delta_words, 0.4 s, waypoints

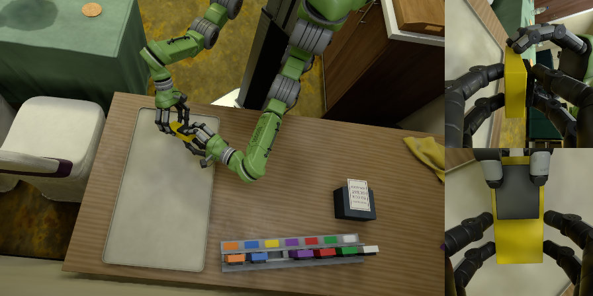R -83 851 420, 23 80 -55, -61 -32 -72, 50, tips 18 -33 146, 18 33 147, -18 33 146, -18 -33 146. L -33 835 386, -80 24 55, 0 -92 40, 23, tips 18 19 146, 18 -20 146, -18 -20 146, -18 19 146. Base. Camera 981, 9 92 37, 100 -10 0

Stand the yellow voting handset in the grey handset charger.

R left 5 up 16 away 11 tipaway 0 open 11t500494500i500505500m500506500r500494500 L right 1 up 1 near 1 tipaway 0 close 15t500479490i500531485m500531485r500470486 B500500500
